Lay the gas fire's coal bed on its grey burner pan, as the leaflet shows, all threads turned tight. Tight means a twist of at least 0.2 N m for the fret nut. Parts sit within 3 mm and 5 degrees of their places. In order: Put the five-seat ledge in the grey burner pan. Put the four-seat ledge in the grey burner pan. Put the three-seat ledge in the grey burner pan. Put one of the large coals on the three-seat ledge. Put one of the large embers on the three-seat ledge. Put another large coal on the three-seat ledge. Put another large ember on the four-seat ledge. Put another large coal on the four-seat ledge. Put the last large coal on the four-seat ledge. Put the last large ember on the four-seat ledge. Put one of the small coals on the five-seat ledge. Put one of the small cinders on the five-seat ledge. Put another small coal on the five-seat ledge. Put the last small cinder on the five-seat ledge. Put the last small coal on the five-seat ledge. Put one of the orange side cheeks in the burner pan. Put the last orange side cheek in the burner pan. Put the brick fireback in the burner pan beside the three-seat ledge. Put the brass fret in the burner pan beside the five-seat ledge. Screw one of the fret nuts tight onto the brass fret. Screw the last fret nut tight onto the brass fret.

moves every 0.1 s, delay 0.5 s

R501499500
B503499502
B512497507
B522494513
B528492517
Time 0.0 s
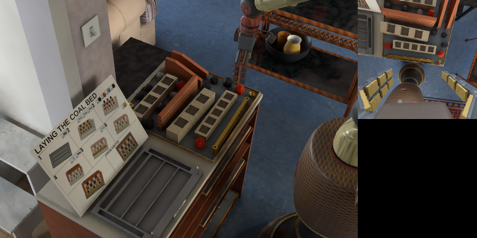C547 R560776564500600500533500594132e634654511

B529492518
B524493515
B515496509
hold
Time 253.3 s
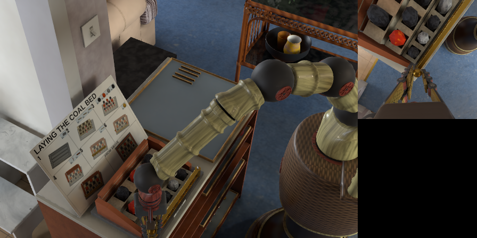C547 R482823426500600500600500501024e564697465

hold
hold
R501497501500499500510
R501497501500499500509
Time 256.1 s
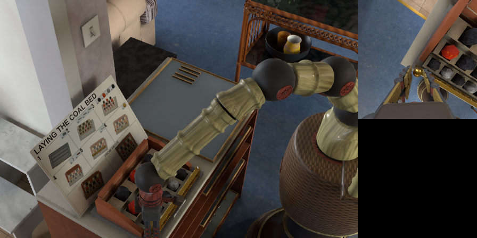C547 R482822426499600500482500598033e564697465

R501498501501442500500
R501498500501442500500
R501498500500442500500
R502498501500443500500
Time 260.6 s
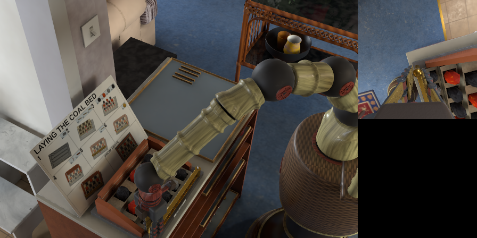C547 R482823426499600500435500576024e564697465

R502497500500558500500
R502497500500558500500
R502497500499558500500
R502497500499557500500
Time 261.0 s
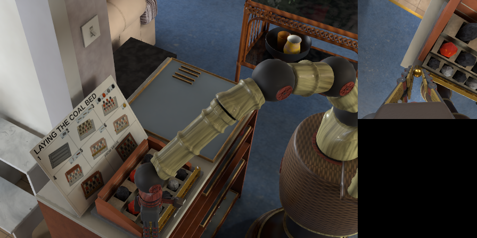C547 R482823426498600500511500599024e564697465

R502497500499557500500
R502497500499558500500
R502497500499558501500
R502497500500558501500
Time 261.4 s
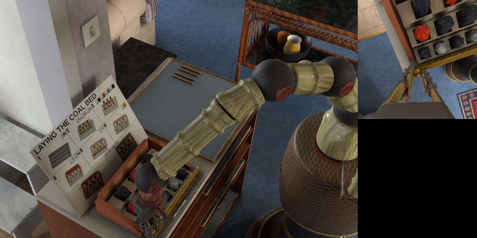C547 R482823426499600500580501560024e564697465

R502497500500554500500
R502497500500535500500
R502497500499514500500
hold
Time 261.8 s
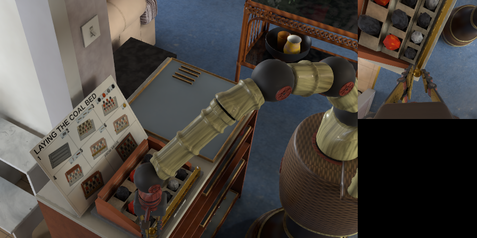C547 R482823426499600500598501483024e564697465

hold
R502497500500499500510
R502497500500499500509
hold
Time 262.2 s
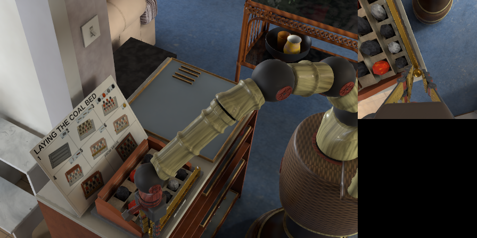C547 R482823426499600500564501423024e564697465

hold
R501497501
hold
R500498501500496500500
R501498501500478500500
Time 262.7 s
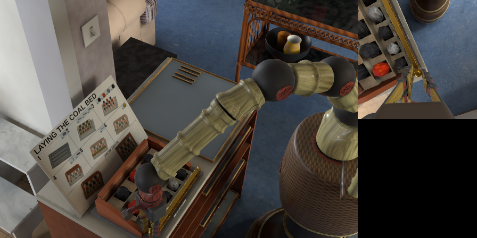C547 R482823426499600500562501422025e564697465

R501498500500457500500
R502498501500445500500
R502498501500442500500
R501498501501442500500
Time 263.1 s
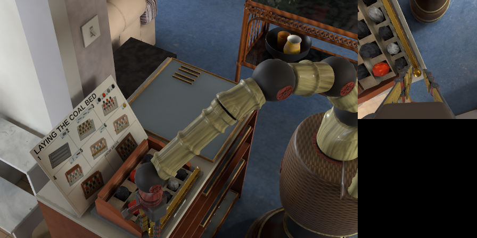C547 R482822426499600500563501422033e564697465

R501498500501442500500
R501498500501443500500
R502498501500443500500
R501498501500442500500
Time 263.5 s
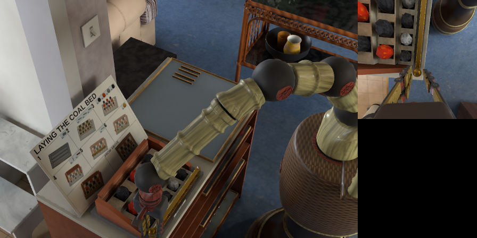C547 R482822426499600500596501471033e564697465

R501498501500442500500
R501498501501442500500
R501498501501443500500
R502498500501443500500
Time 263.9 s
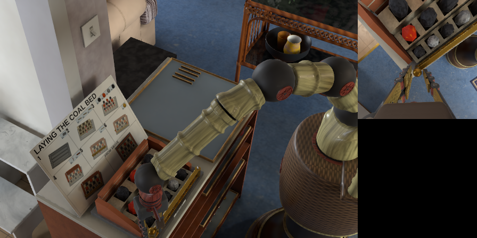C547 R482822425499600500586501550033e564697465

R502498501500442500500
R501498501500442500500
R501498501501442500500
R501498500501443500500
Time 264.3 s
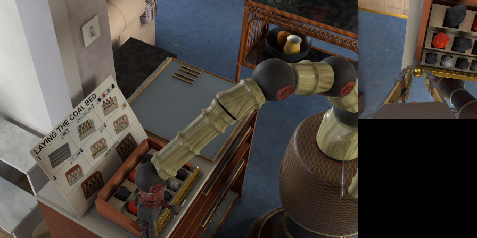C547 R482822426499600500522500598033e564697465

R502498500501443500500
R501497501500442500500
R501498501500442500500
R501498501500442500500
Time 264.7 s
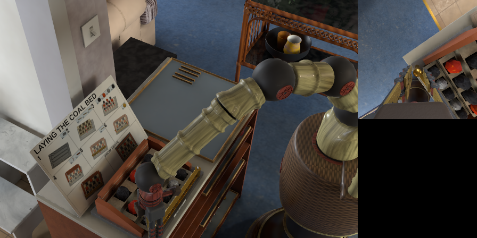C547 R482822426499600499444500583033e564697466

R502498500501443500500
R502498500501443500500
R501498500500442500500
R501498501500442500500
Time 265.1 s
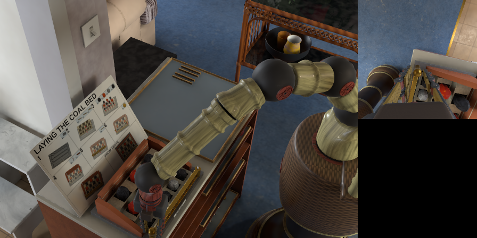C547 R482822426499600500401499515033e564697465

R501497502500442500500
R502498501500443500500
R502498501500446500500
R501498500500465500500
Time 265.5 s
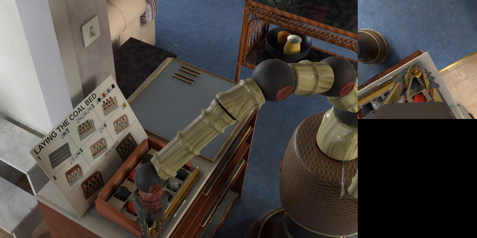C547 R482823425499600500421499439033e564697465

R501498500500486500500
hold
R502498501
R502498501500500501467
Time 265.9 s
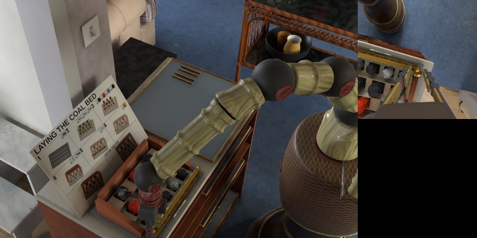C547 R482822426499600499490499400033e564697465

hold
hold
hold
hold
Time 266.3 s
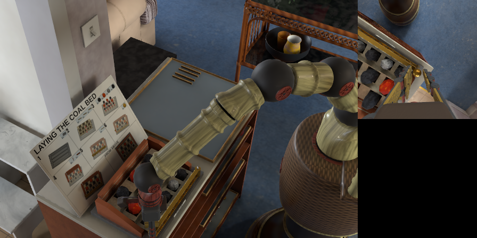C547 R482823425500600500512500401033e563697465

hold
hold
hold
R501498501500504500500
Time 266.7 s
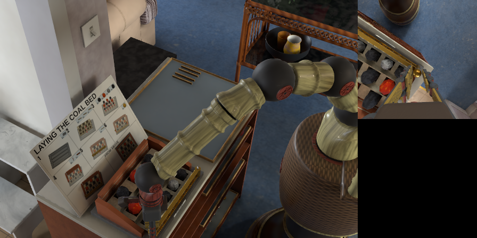C547 R482822426499600500512500401025e564697465

R501498501500523500500
R501498501500544500500
R501498501499555500500
R501498501499557500500
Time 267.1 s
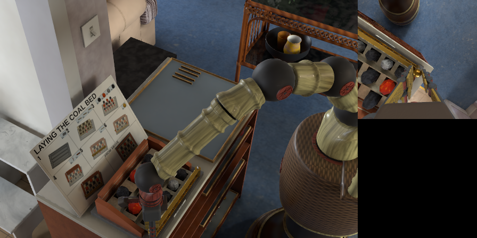C547 R482823426499600500512500401024e564697465

R501498501499557500500
R501498501500558500500
R502498501500558500500
R502498501500558501500
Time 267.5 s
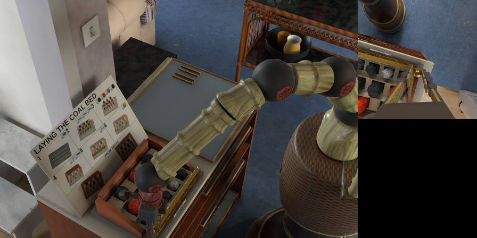C547 R482823425499600500472500404024e564697465

R502497501499557501500
R502497501499557500500
R502497501499558500500
R502497501500558500500
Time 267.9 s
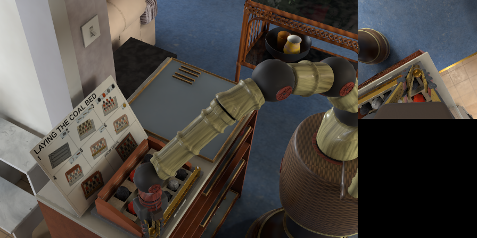C547 R482823425499600500411499455024e564697465

R502497501499558500500
R502497501499558500500
R502497501499558500500
R502497500499557500500
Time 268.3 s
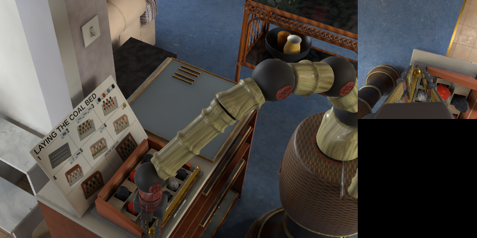C547 R482823426499600500406499534024e564697465

R502497500499557500500
R502497500499558500500
R502497500499558500500
R502497500499557500500
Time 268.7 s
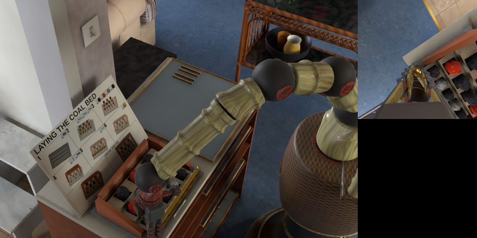C547 R482823426498600500461499592024e564697465

R502497500499557501500
R502497500499558501500
R502497500499558501500
R501497500499558501500
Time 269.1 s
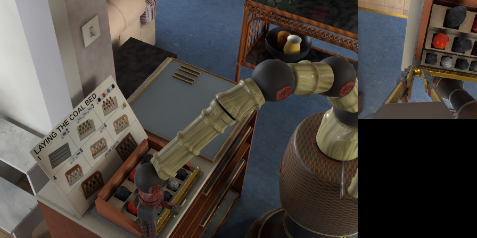C547 R482823426499600501540500591024e564697465

R501497500499558501500
R501497500499558501500
R501497500499557501500
R501497500499553501500
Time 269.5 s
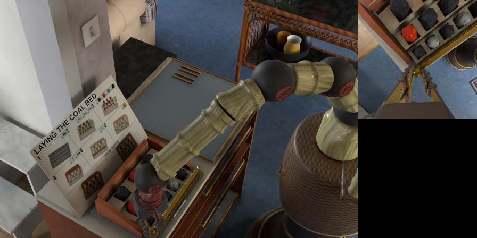C547 R482823426499600501594500533024e564697465

R501497500500535501500
hold
R501497501500503501500
hold
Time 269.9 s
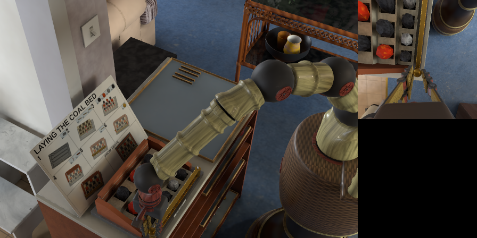C547 R482823426500600500589500454024e563697465

hold
hold
hold
R501496501
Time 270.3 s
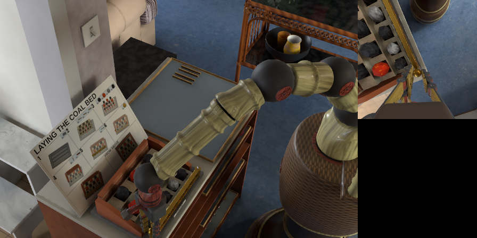C547 R482823426500600500563500422024e564697465

hold
hold
R501496501500500500510
R501496501500500500509
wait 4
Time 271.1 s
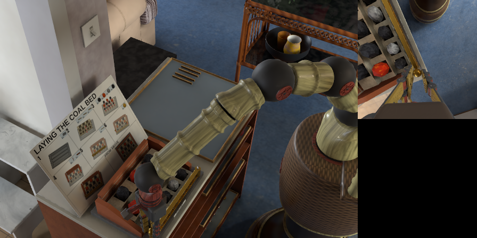C547 R482823426499600500563500422024e564697465

R502499500500487500500
R501499500501466500500
R501498501501449500500
R502498501500443500500
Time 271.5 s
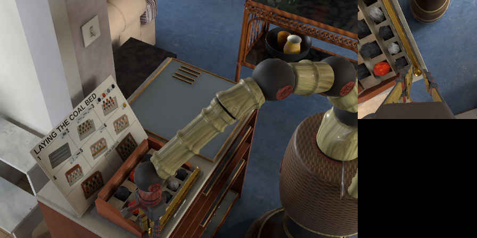C547 R482822426499600500562500422033e564697466

R502498501500443500500
R502498501500443500500
R501498501501442500500
R501498501501442500500
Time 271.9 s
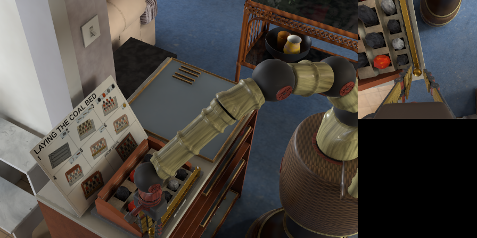C547 R482822426499600500583501444033e564697465

R501498500500443500500
R501498500500443500500
R501498501500442500500
R502498501501442500500
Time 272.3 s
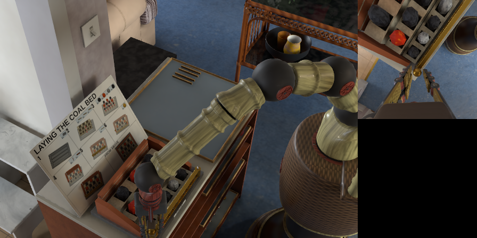C547 R482822426499600500597501522033e564697465

R502498501501443500500
R501498501501443500500
R501498501500442500500
R501498501500442500500
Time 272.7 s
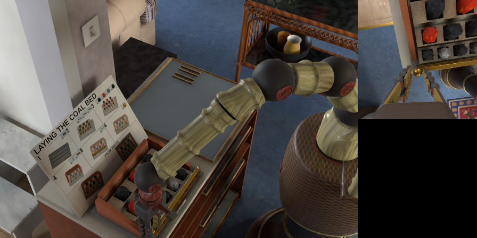C547 R482822426499600500551501586033e564697465

R501498501500443500500
R501498500501443500500
R502498500501442500500
R502498500501442500500
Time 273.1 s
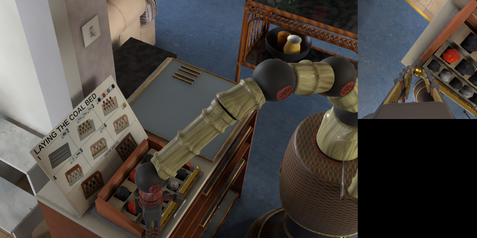C547 R482822426499600500472500596033e564697465

R502498501500443500500
R501498501500443500500
R501498501500442500500
R501498501500442500500
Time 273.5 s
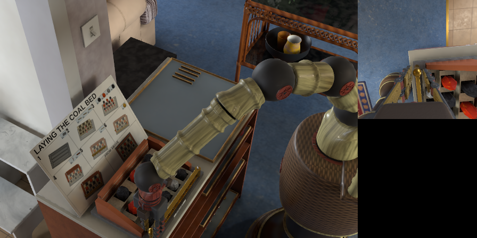C547 R482822426499600500411499545033e564697465

R501498501501443500500
R501498500501443500500
R502497500500442500500
R502497501500442500500
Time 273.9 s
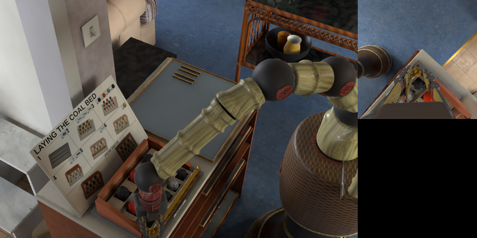C547 R482822426499600500406499466033e564697465

R502498501500455500500
R501498501500477500500
hold
R501498501
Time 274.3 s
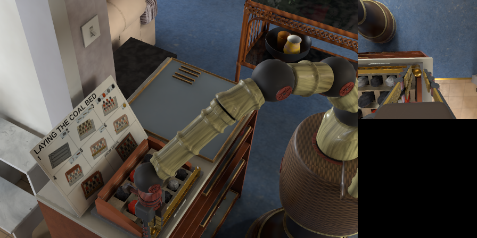C547 R482822426499600500461500408033e564697465

hold
hold
hold
R502498500
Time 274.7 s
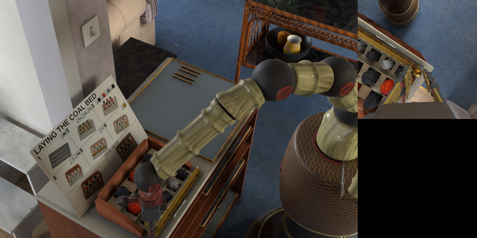C547 R482822426499600500511500401033e564697465

hold
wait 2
R501498501500499500467
hold
hold
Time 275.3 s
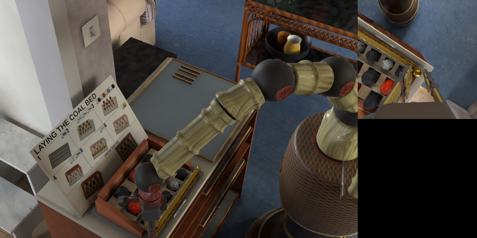C547 R482822426499600500511500401033e564697465

hold
hold
hold
hold
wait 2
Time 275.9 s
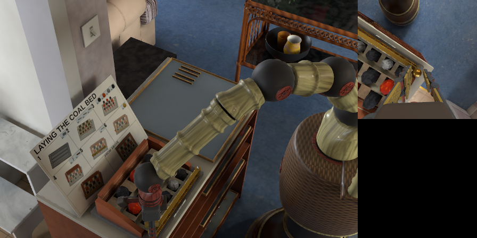C547 R482822426500600500512500401033e564697465

hold
R502498501500512501500
R502498501500534501500
R502498501500551500500
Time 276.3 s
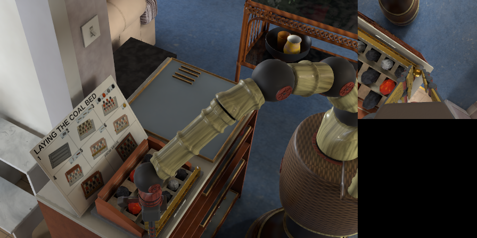C547 R482822426499600500511500401024e564697465

R502498501499557500500
R502498501499557500500
R502498501499557500500
R502498501499558500500
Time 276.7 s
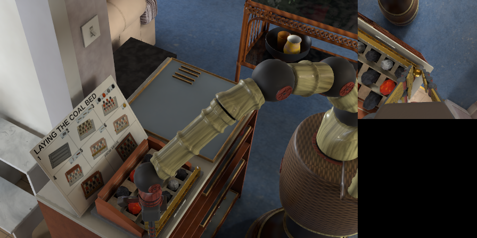C547 R482822425499600500506500400024e564697465

R502498501499558500500
R502498501499557500500
R502498501500557500500
R502498501500558500500
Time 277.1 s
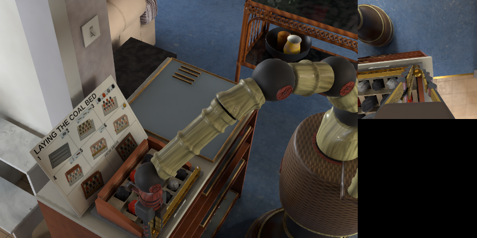C547 R482822425499600500436499423024e564697465

R502498501499558500500
R502498500499557500500
R502498500499557500500
R502498500499557500500
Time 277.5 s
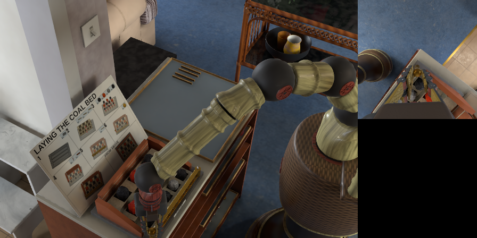C547 R482822426499600499400499494024e564697465

R502498500499557500500
R502498500499558500500
R502498500499558500500
R502498500499558500500
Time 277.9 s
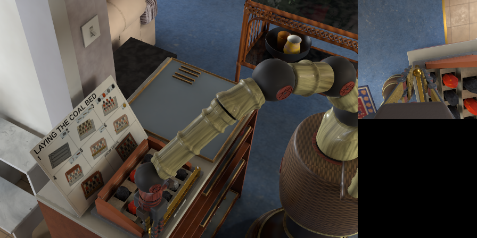C547 R482822426498600500427499568024e564697465

R501498500499558501500
R501497501499558501500
R501497501499558501500
R502497500499546500500
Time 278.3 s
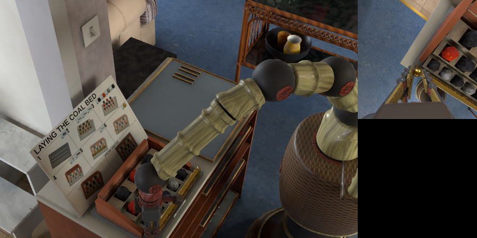C547 R482823426499600501499499600024e564697465

R502498500499524500500
R501498501499508501500
hold
hold
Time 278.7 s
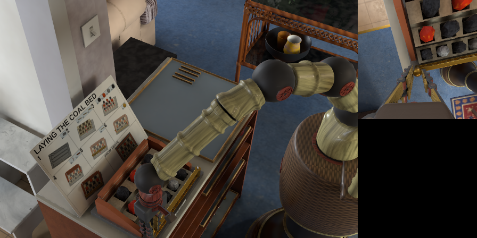C547 R482823426499600501572500569024e564697465

hold
R501499501
R501500501500503500500
R501501501500523500500
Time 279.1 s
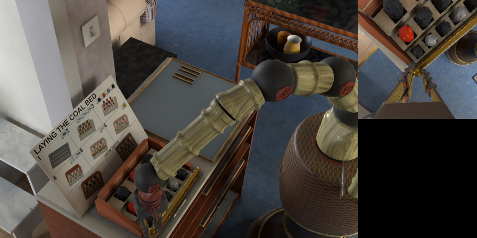C547 R482822426499600500594501535024e564697465

R501501501499545500500
R501500501499557501500
R502500501500560500500
R502500500500560500500
R502499500500556501500
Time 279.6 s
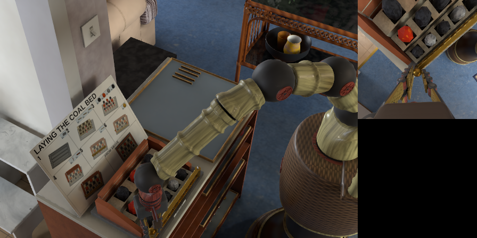C547 R482823426499600500595501531024e564697465

R502499501500537501500
hold
hold
hold
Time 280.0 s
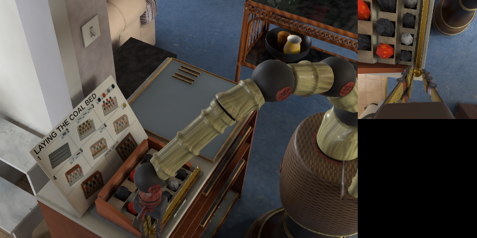C547 R482823426500600500589500455025e563698465

R502499501500501500512
hold
hold
hold
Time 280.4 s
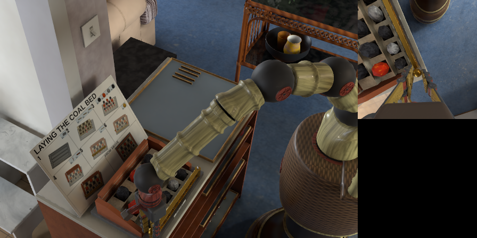C547 R482823426499600500563500422024e563698465

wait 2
R501497500
hold
R502490503
R505477508
